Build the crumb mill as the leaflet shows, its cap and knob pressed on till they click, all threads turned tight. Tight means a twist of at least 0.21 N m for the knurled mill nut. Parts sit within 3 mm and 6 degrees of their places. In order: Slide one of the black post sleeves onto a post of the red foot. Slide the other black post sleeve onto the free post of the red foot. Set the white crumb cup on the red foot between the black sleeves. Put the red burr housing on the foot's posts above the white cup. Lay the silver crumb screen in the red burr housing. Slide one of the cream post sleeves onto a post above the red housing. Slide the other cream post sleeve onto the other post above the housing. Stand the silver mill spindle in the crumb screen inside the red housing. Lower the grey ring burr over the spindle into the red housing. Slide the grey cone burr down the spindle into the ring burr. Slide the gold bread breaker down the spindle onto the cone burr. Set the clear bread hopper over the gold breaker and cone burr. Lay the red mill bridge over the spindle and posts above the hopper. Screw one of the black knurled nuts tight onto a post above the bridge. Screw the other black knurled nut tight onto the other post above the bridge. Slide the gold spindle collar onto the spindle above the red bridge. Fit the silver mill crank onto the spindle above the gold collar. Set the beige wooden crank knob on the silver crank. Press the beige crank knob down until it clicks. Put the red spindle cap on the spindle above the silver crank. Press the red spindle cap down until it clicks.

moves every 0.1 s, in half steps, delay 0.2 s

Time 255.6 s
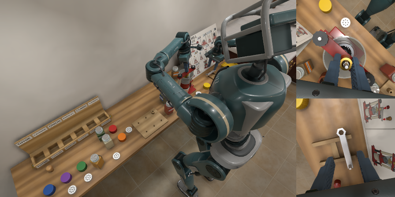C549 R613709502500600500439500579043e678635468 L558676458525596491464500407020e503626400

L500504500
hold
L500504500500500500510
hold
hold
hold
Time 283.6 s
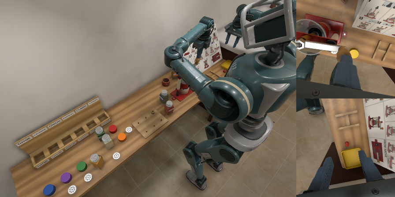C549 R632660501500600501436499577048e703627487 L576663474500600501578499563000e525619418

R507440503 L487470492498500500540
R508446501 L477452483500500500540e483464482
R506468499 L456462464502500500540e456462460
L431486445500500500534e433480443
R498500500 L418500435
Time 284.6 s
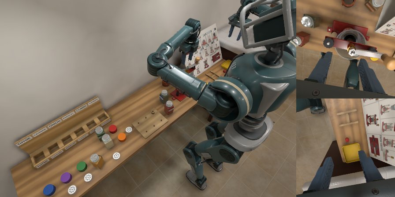C549 R634648502500600500436500577048e701625489 L547658451500600500578500563050e502616395

L425548440
L427554442
L427558442
L429558442
L429558442
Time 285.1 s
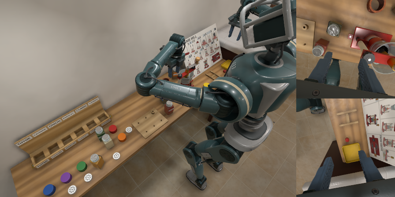C549 R634648502500600500436500577048e701625489 L527671436500600500578500563050e492624372

L431556445
L442548452
L456536464
L477520481
hold
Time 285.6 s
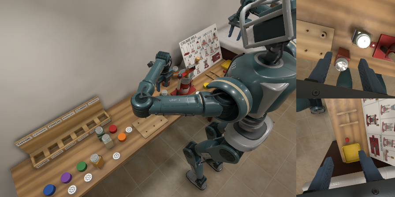C549 R634648502500600500436500577048e701625489 L513683425500600500578500563050e489630353

L500500500
hold
R500506500
R507532503
R513566508
R518594512
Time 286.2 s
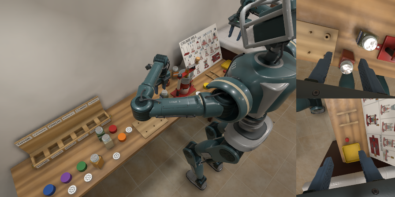C549 R634651502500600501436500577048e702625488 L512684424500600500578500563050e489631352

R520608513
R520612515
R522614515500502500500
R522614515
R520614513
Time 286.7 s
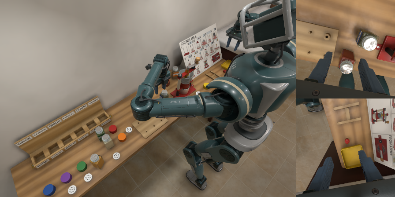C549 R639675505500600500436500577048e710628481 L512684424500600500578500563050e489631352

R520612513
R520610513
R518594512
R513572508
R507538505
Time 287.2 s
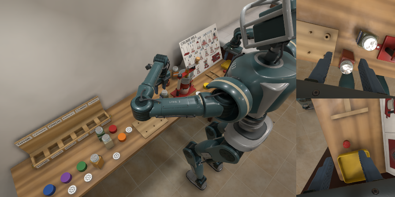C549 R644704508500600499437500577048e711630480 L512684424500600500578500563050e489631352

R502512502
hold
hold
R500500500
R500504500
R498522500
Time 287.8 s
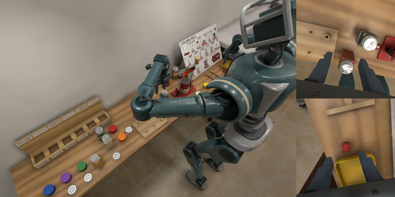C549 R645711509500600500437500577048e710631481 L512684424500600500578500563050e489631352

R494540501500498498500
R494552499
R498552498
R502542500
R500526500
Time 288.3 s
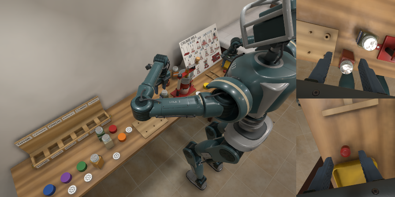C549 R644721509501600499436501577048e707634483 L512684424500600500578500563050e489631352

R500512500
R500504500
hold
R500500500500500500464
hold
hold
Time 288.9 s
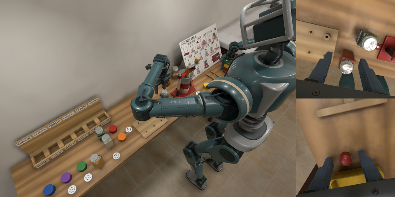C549 R644725509500600500436501577048e706635484 L512684424500600500578500563050e489631352

hold
hold
hold
R498494500
R493468497
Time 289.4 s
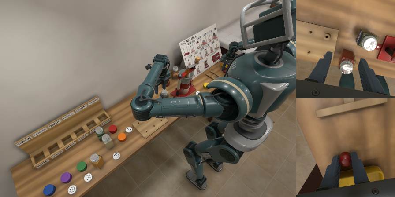C549 R644725509500600500436501577021e706635484 L512684424500600500578500563050e489631352

R489434494
R482408488
R474394486
R467390483
R463392479
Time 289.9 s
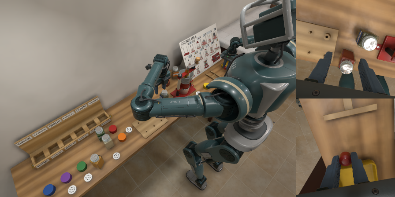C549 R642710507500600500436500577021e709632482 L512684424500600500578500563050e489631352

R451400471
R438408465e462494534 Le498500500
R425422458e444496547
R416434454e427496553
R410446448e411496555
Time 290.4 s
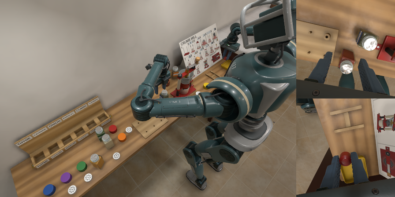C549 R627682499501600500436500577021e701630489 L512684424500600500578500563050e489631352

R407448447
R407450445
R407452447
R407452447
R407450447e387466518
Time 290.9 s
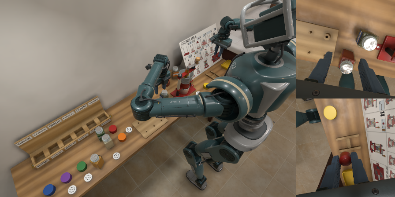C549 R604668485501600500436501577021e675628501 L512684424500600500578500563050e489631352

R407450445e394446507 Le502494502
R407450447e394444497
R407452447e397442487
R409462446e400444476
R409492446e407468475
